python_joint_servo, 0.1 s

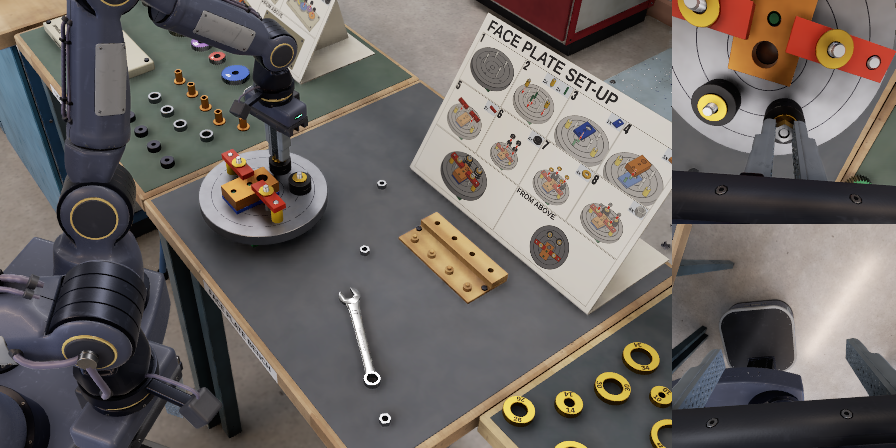R joints -5 8 16 86 -21 94 21, 399 -199 310, 0 0 -100, 0 -100 0, 110. L joints 29 2 -29 110 -12 52 -164, 222 515 98, 0 0 -100, -92 38 0, 15. Torso joints 508. Base. Camera 728 -518 1046, -25 66 -70, 94 35 -1
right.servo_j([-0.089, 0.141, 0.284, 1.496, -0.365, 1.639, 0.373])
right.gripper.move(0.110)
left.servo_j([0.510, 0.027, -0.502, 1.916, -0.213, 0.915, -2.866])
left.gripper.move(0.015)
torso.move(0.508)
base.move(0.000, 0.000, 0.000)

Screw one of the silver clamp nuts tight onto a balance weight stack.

left.servo_j([0.509, 0.028, -0.502, 1.914, -0.213, 0.917, -2.865])
left.gripper.move(0.028)
